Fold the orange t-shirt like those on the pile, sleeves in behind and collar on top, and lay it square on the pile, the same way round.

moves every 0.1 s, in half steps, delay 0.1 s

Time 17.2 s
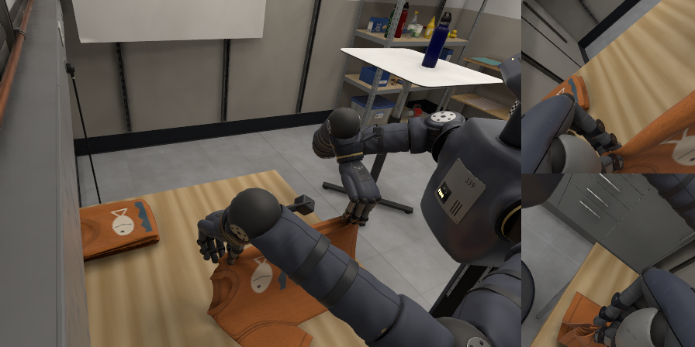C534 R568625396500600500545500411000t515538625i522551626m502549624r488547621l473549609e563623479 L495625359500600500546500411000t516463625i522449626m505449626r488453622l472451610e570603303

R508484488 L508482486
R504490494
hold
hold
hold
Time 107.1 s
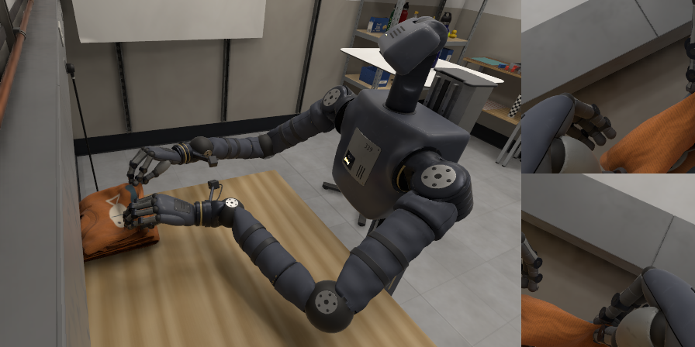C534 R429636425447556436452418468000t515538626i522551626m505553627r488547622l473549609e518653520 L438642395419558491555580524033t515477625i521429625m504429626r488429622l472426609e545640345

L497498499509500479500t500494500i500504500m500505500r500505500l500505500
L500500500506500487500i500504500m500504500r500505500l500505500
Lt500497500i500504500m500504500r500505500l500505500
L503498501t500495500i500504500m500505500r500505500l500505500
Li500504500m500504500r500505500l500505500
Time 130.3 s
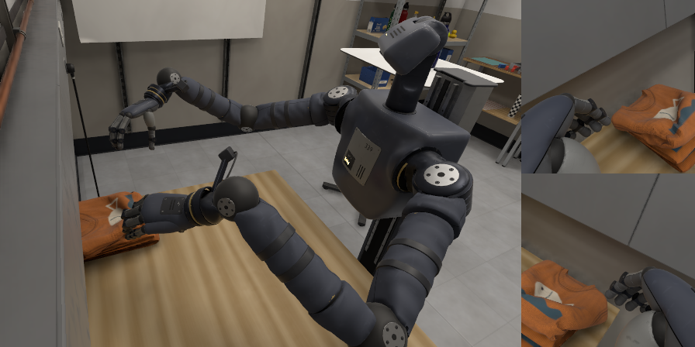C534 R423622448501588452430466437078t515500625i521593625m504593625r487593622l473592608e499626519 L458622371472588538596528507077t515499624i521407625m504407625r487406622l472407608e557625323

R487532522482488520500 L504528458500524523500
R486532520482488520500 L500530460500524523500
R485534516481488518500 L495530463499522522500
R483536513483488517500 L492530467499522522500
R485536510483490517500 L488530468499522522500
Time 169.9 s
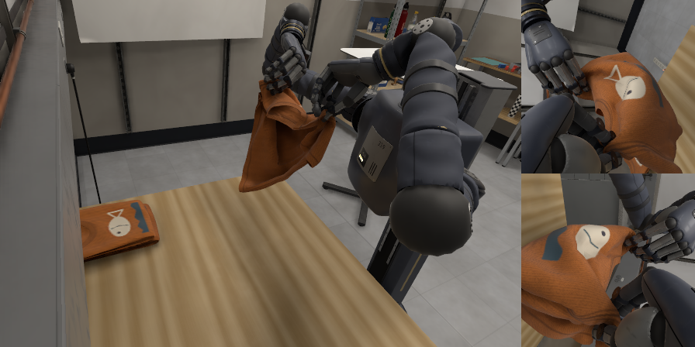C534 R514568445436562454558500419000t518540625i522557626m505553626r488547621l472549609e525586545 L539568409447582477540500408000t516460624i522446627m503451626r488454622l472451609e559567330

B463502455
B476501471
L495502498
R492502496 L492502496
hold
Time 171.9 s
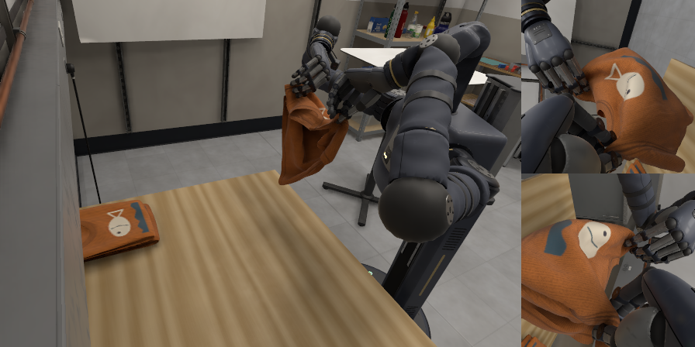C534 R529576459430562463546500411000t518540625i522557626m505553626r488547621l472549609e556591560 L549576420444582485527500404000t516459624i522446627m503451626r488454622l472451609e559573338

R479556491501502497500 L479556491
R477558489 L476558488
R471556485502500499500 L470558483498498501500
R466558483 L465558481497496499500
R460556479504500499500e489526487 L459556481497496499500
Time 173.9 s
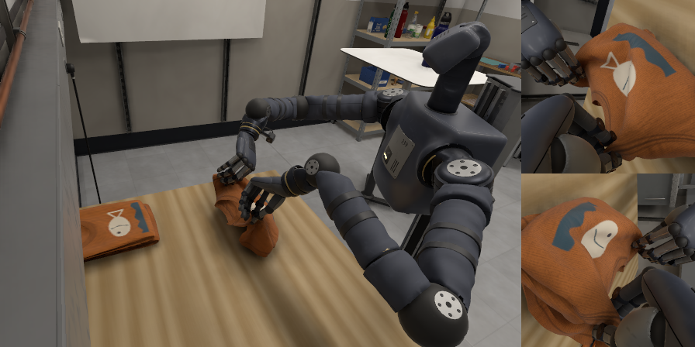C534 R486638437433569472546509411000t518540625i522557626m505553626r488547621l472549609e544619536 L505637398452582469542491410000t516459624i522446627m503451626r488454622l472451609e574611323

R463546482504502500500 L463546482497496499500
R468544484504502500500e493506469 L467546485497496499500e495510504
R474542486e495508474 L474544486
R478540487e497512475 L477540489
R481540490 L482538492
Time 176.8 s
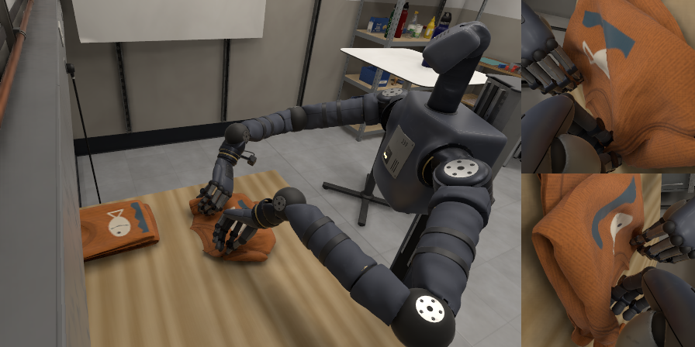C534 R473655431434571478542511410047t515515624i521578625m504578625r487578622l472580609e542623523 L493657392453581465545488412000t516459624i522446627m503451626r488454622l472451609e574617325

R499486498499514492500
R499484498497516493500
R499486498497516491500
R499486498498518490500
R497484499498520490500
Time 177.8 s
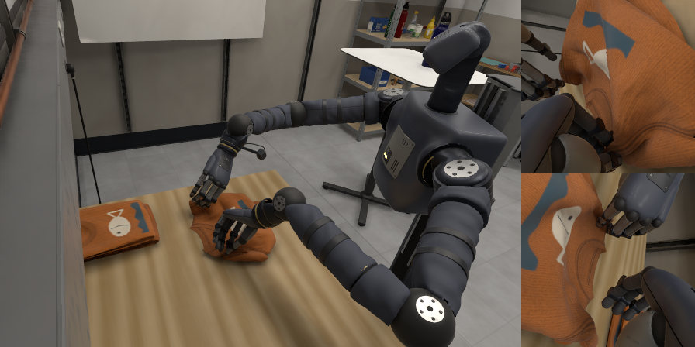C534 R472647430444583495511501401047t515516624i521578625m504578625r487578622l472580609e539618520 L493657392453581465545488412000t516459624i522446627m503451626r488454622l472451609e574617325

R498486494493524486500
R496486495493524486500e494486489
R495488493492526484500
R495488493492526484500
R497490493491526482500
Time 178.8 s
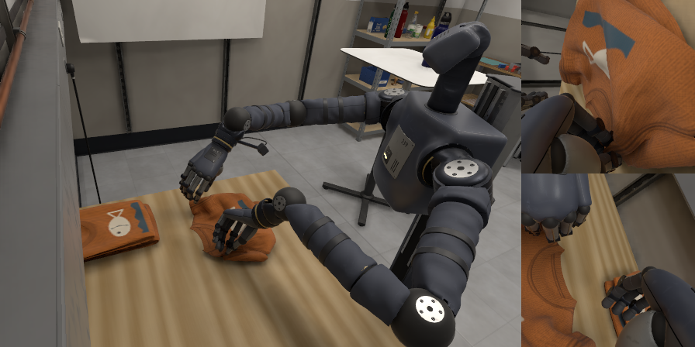C534 R471642427472596501462489408047t515516624i521578625m504578625r487578622l472580609e537614513 L493657392453581465545488412000t516459624i522446627m503451626r488454622l472451609e574617325

R497496493488526485500
R495496493488526485500
R495498491487526483500
R495498491488526485500
R497500493490524485500
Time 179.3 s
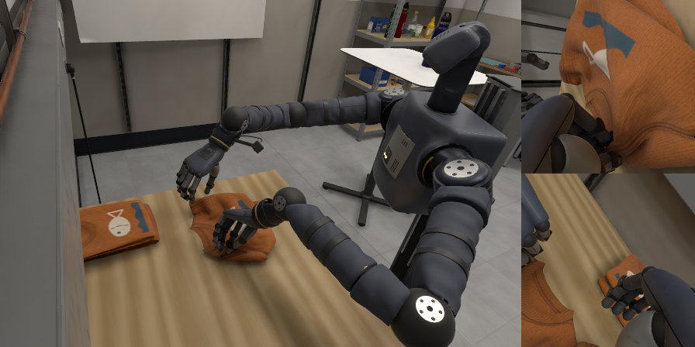C534 R470641424486599495439487422047t515516624i521578625m504578625r487578622l472580609e537614509 L493657392453581465545488412000t516459624i522446627m503451626r488454622l472451609e574617325

R497500493490522485500
R497500493489520487500
R498502494489518489500
R498502494492518490500
R498500494493516492500
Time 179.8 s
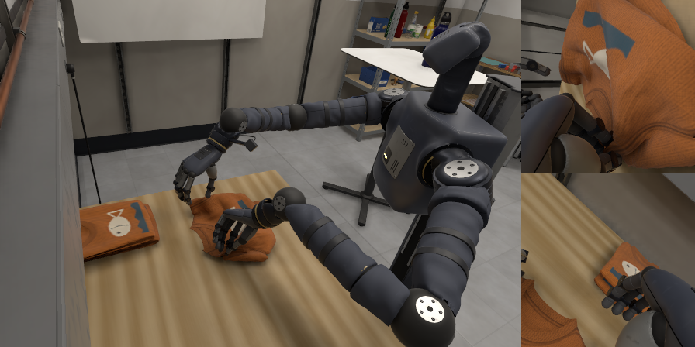C534 R470642422497599487424489436047t515516624i521578625m504578625r487578622l472580609e537615507 L493657392453581465545488412000t516459624i522446627m503451626r488454622l472451609e574617325

R499500496496508495500
hold
R500500500500500500500
hold
Rt500504500i500496500m500496500r500495499l500496500
R501502497500502500500t500505500i500495500m500495500r500494499
R502506495501504497500t500505500i500495500l500496500
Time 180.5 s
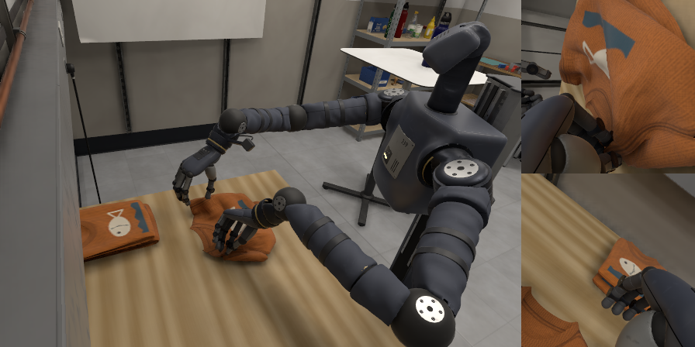C534 R470642421499599484420490441046t515516624i521577625m504577625r487577622l472579609e537615505 L493657392453581465545488412000t516459624i522446627m503451626r488454622l472451609e574617325

R503510490501506497500t500504500i500496500m500496500r500497500l500496500e499496492
R501514491504508499500t500505499m500499500e499494492
R501518491504508499500t501519495i500490498m500495499
R504522492504508499500t500505499i500497500m500499500
R504526492503508497500t501514496i500492498m500495499
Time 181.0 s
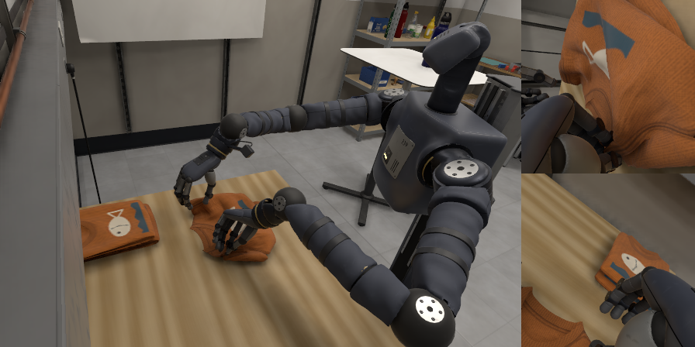C534 R470646419500599487416493446022t515532622i521566624m504570625r487571621l472573609e537615503 L493657392453581465545488412000t516459624i522446627m503451626r488454622l472451609e574617325

R504528492503510497500t500490503i500505501m500501501
R502530493504510499500
R500532496504508499500t499489503
R500534496503508497500
R503534497503508497500
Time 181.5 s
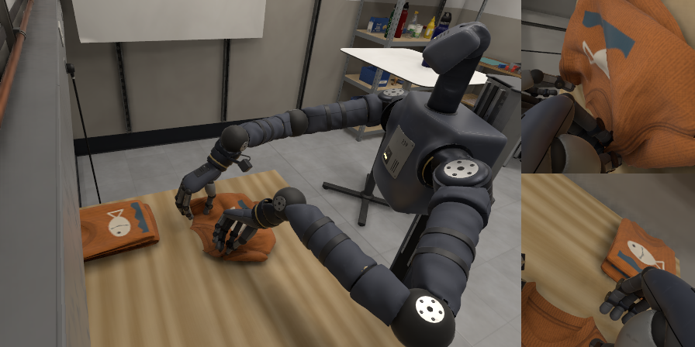C534 R471653418501599489412496452031t515524625i521570625m504570625r487571621l472573609e538617500 L493657392453581465545488412000t516459624i522446627m503451626r488454622l472451609e574617325

R502530499504506499500e502504495
R500524500502506499500e499498498
R500512500
R500504500
L500500500
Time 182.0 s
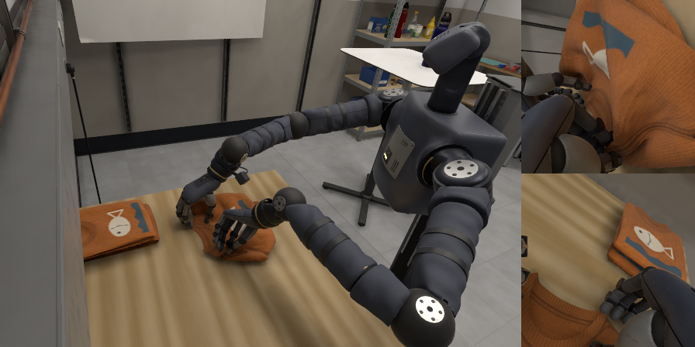C534 R471659417502600491410498457032t515523625i521570625m504570625r487571621l472573609e538619498 L493657392453581465545488412000t516459624i522446627m503451626r488454622l472451609e574617325

hold
Rt501506500i500496500m500495500r500496500l500496500
Rt501507500i500495500l500495500
Ri500495500m500494500r500496500l500495500
Rt500506500i500495500m500494500r500496500l500495500
Rt500505500i500495500m500494500r500496500l500494500
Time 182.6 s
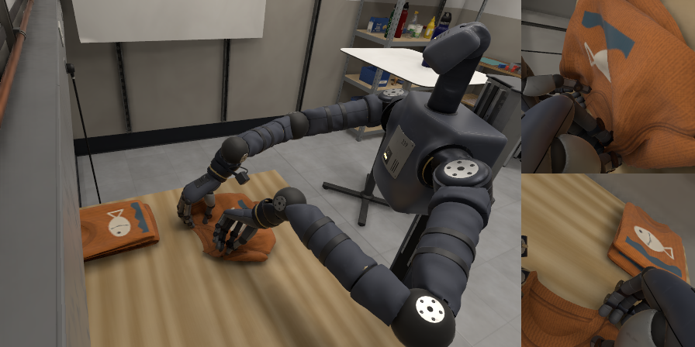C534 R471659417502600491410498457021t515529625i521565625m504565626r487567621l472568609e538619498 L493657392453581465545488412000t516459624i522446627m503451626r488454622l472451609e574617325

Rt500506500i500495500m500494500r500496500l501494500
Rt500506500i500495500m500494500r500496500l501494500
Rt500507500i500495500m500494500r500496500l500494500
Rt500507499i500495500m500494499r500496500l500494500
Rt500508499i500494500m500493499r500495500l500494500
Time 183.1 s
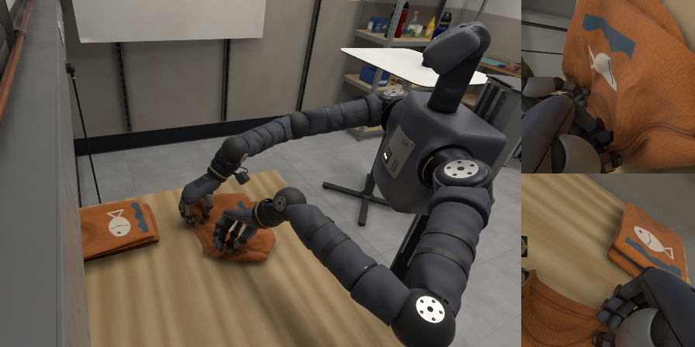C534 R471659417502600491410498457006t515535625i521557626m504556626r487560621l472558609e538619498 L493657392453581465545488412000t516459624i522446627m503451626r488454622l472451609e574617325

Rt500509499i500494500m500493499r500495500l500494500
Ri500494499r500495500l500494500
Rt500507499i500493498m500495499r500495500
Rt500511496m501497498r500492500
Rt502527488i498487495m501492496
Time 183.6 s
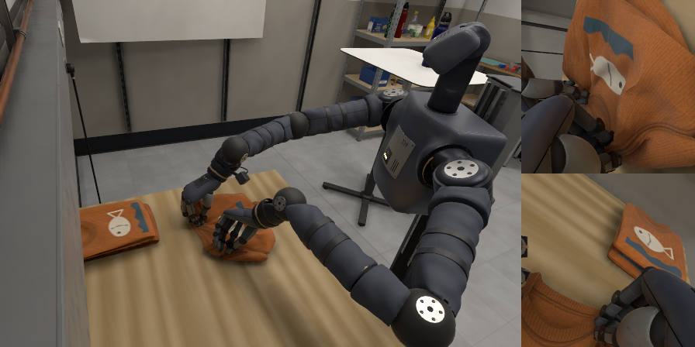C534 R471659417502600491410498457000t515540626i521550625m503550626r487553622l472550610e538619498 L493657392453581465545488412000t516459624i522446627m503451626r488454622l472451609e574617325

Rt505541476i497479489m501488493
Rt507544472i497475487m501485492
Rt507543472
hold
Rt506538474
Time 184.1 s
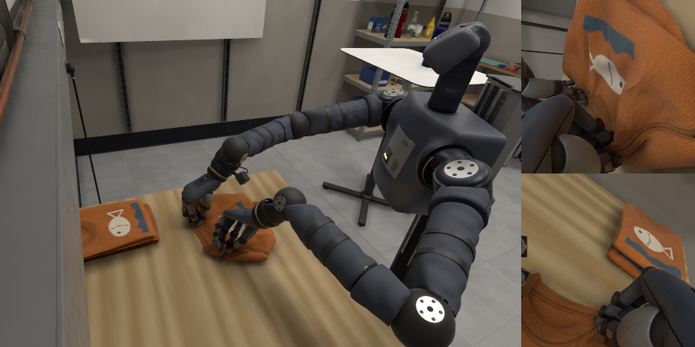C534 R471659417502600491410498457000t515549623i522552626m505550626r487547621l472549610e538619498 L493657392453581465545488412000t516459624i522446627m503451626r488454622l472451609e574617325

hold
Ri496473486
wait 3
R500502500
hold
hold
R500490500500498500500t505534478i497476488m500489493r500502501l500501500
R501478502t502511493i499493496m499503498r499513502l498511501
R499470503499496503500t501481502i500516501m500519500r499523501l498524501
R498470501t502471503i501523500m500526501r499523500l500525500
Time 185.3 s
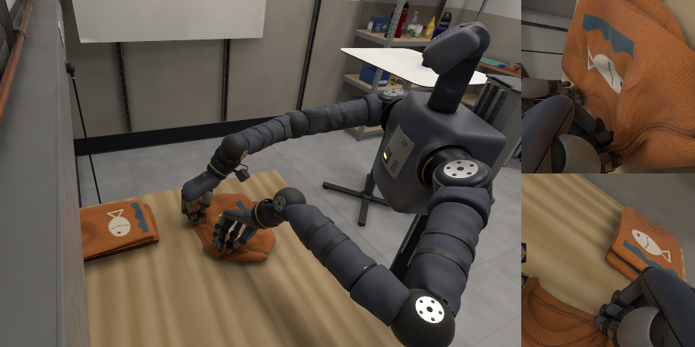C534 R471656417502600491410498456000t514549622i522554626m502551625r487555623l471556610e538618498 L493657392453581465545488412000t516459624i522446627m503451626r488454622l472451609e574617325

R498470501t501468503i499521500m501522501r501514499
R498472501501496502500i499513499m501512500r501510499l501509499
R499480503501492504500t499491499i499505499m501504499r501506499l501505499
R499488503504488505500
R499490503507486506500
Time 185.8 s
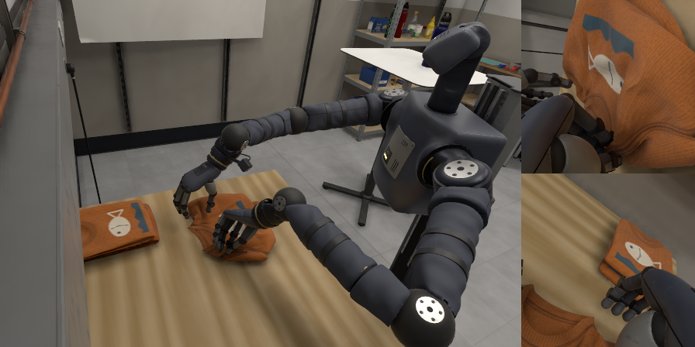C534 R470650418500600492413496452046t515516624i521577626m504577625r487577622l472580609e537615499 L493657392453581465545488412000t516459624i522446627m503451626r488454622l472451609e574617325

R501488502507484508500r500501500
R501488504507482508500
R500488504507480508500
R500488504508480510500
R502488506509478512500
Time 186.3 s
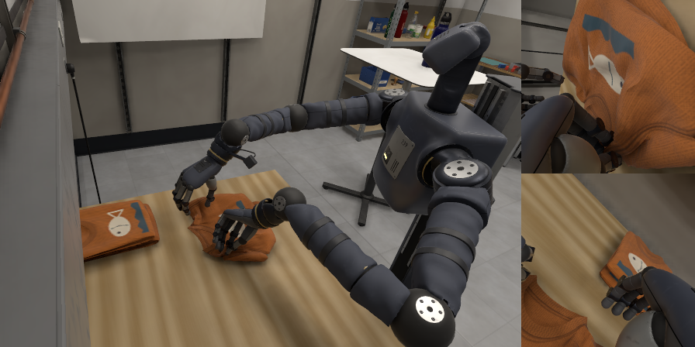C534 R470647419492600499423493436047t515515624i521578625m504577625r488578622l472580609e537612501 L493657392453581465545488412000t516459624i522446627m503451626r488454622l472451609e574617325

R502488506509476512500
R501488508509474512500
R501488508507474512500e497492514
R501490508507472514500e499492520
R501490508509472514500e501492519
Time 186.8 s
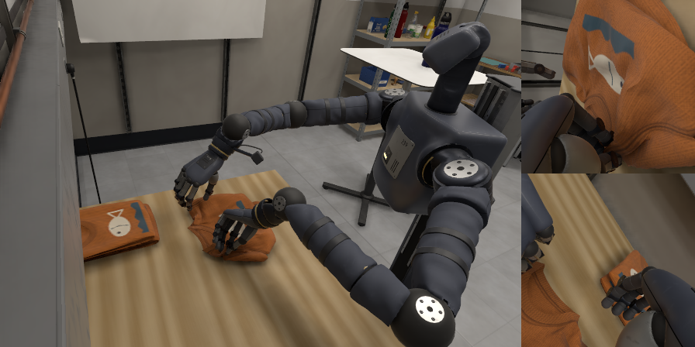C534 R470644421482598503439491421047t515515624i521578625m504577625r488578622l472580609e536611504 L493657392453581465545488412000t516459624i522446627m503451626r488454622l472451609e574617325

R503490509509470514500
R503492509507470514500
R502494512507470514500
R502496512507468514500
R502496512507468514500
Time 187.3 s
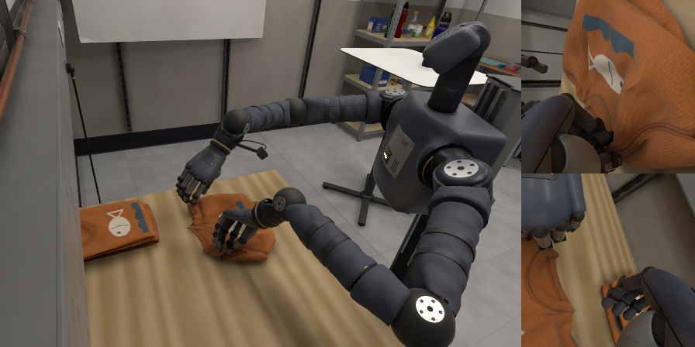C534 R470642423468595504465492407047t515515624i521578625m504577625r488578622l472580609e536610509 L493657392453581465545488412000t516459624i522446627m503451626r488454622l472451609e574617325

R502496512507468514500
R504496511506468515500
R505500513506468515500
R504502516507468512500
R503502514507468512500
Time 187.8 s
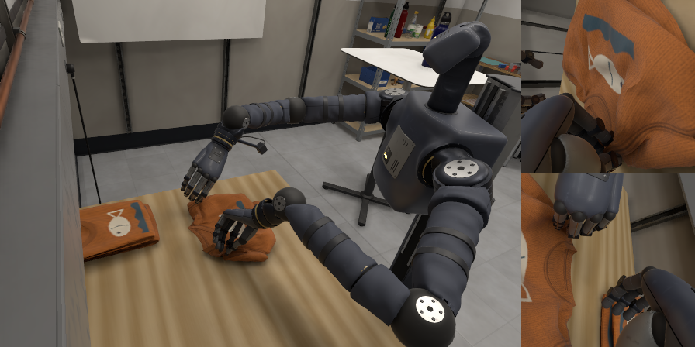C534 R470641426455589498495495400047t515515624i521578625m504577625r488578622l472580609e537612514 L493657392453581465545488412000t516459624i522446627m503451626r488454622l472451609e574617325

R503502514505468513500
R503502514505470513500
R503504514505472513500
R502504512504472511500
R502504512502474510500
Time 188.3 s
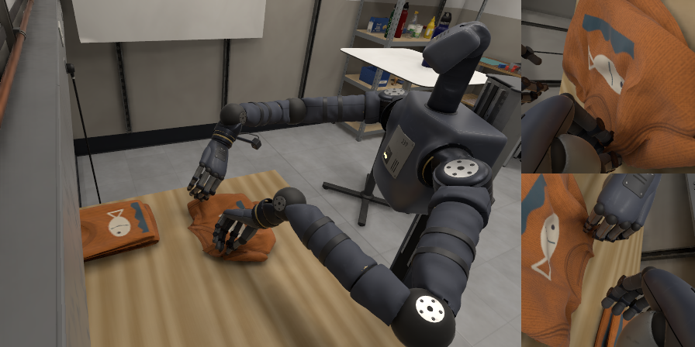C534 R471641429446583488523501403047t515515624i521578625m504577625r488578622l472580609e538614517 L493657392453581465545488412000t516459624i522446627m503451626r488454622l472451609e574617325

R502504512502476510500
R502506512503476509500
R502504510503478509500
R503504507503482507500e500498504
hold
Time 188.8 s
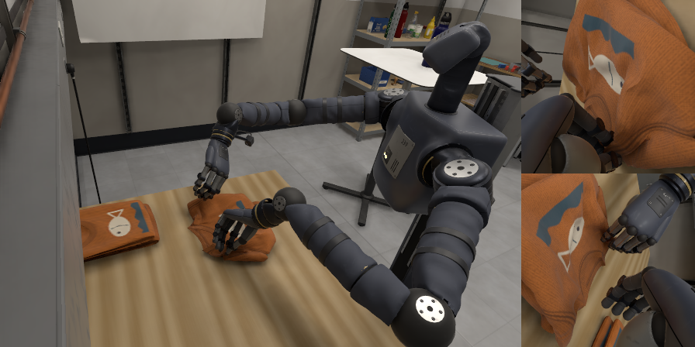C534 R471642432443579478543506410047t515515624i521578625m504577625r488578622l472580609e538616519 L493657392453581465545488412000t516459624i522446627m503451626r488454622l472451609e574617325

hold
R500500500500500500500
R500500500
hold
R499504503
R499512503
R499518503497500499500
R499522503
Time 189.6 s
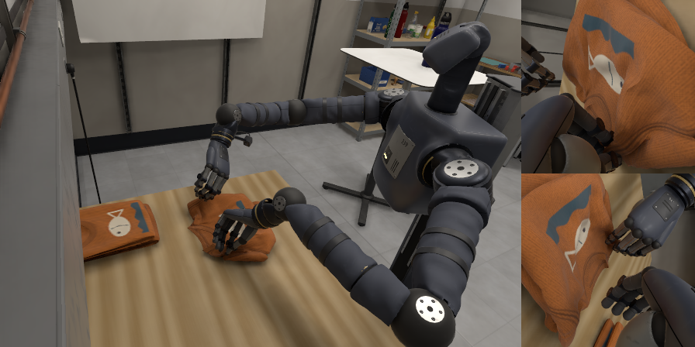C534 R471644432443578477545507411047t515515624i521578625m504577625r488578622l472580609e539616520 L493657392453581465545488412000t516459624i522446627m503451626r488454622l472451609e574617325

R499524503
R501524502497500499500
R501524502
R499522503
R499518503
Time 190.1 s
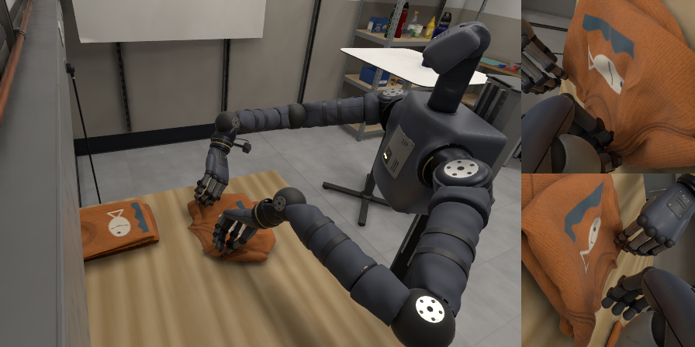C534 R471650433443579475545504411047t515515624i521578625m504577625r488578622l472580609e540620520 L493657392453581465545488412000t516459624i522446627m503451626r488454622l472451609e574617325

R500516500497500499500
R500510500
hold
hold
Rt500504500i500496500m500496500r500496500l500496500
Rt500505500i500495500m500495500r500495500l500495500
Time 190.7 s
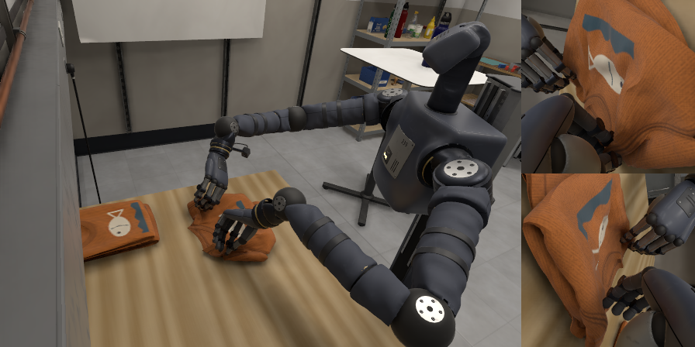C534 R471653433444579474545503411047t515515624i521578625m504577625r488578622l472580609e540622520 L493657392453581465545488412000t516459624i522446627m503451626r488454622l472451609e574617325

Ri500495500r500495500l500495500
Rt500504500i500495500m500495500r500495500l500495500
Rt500503500i500495500m500495500r500495500l500495500
Rt500503500i500495500m500495500r500495500l501495500
Rt500503500i500495500m500495500r500495500l501495500
